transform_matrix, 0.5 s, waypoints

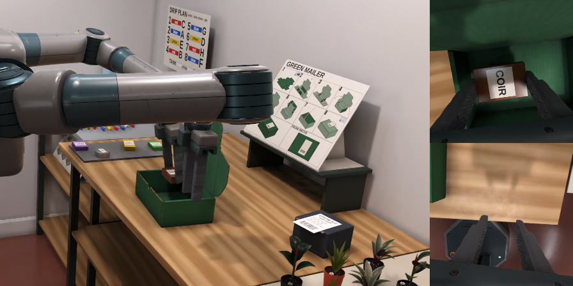R 508 -177 174, 0 0 -100, -8 -100 0, 46. L 619 136 95, 17 -1 -99, -8 -100 0, 79. Base. Camera -158 -1354 721, 50 82 -29, 87 -49 11
right matrix: 0.997 -0.080 0.000 0.508 -0.080 -0.997 0.001 -0.177 0.000 -0.001 -1.000 0.174; gripper: 0.046
left matrix: 0.982 -0.080 0.169 0.619 -0.079 -0.997 -0.011 0.136 0.169 -0.003 -0.986 0.095; gripper: 0.079
base: 0.000 0.000 0.000

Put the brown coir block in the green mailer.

right matrix: 0.997 -0.080 0.000 0.509 -0.080 -0.997 -0.001 -0.177 0.000 0.001 -1.000 0.174
left matrix: 0.983 -0.080 0.166 0.618 -0.079 -0.997 -0.011 0.134 0.166 -0.003 -0.986 0.019; gripper: 0.094
